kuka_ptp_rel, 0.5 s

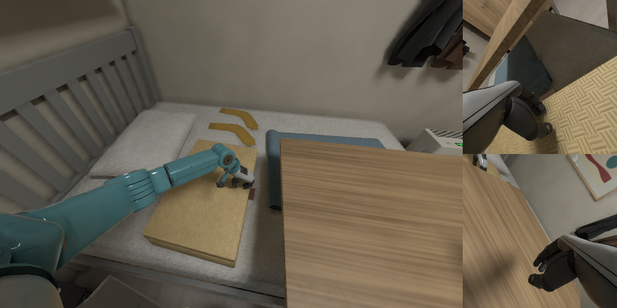R joints 17 58 28 91 74 -80 -43, 489 -555 388, 17 -12 -98, 88 46 10, 16, tips 15 31 125, 21 63 125, 4 62 126. L joints 56 23 -56 65 58 -55 -39, 591 153 135, 6 21 -98, -44 88 16, 25, tips 15 -26 124, 21 -66 125, 4 -67 125. Torso joints 218. Base. Head 22 45. Camera 182 30 758, 66 26 -71, 37 -93 0

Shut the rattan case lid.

R: GRIP(16.8)
L: PTP_REL {A1 0.12, A2 0.10, A3 0.11, A4 0.21, A5 0.03, A6 -0.27, A7 0.06}
L: GRIP(26.8)
L: SET_index({index_x 0.8, index_y -1.2, index_z 0.8})
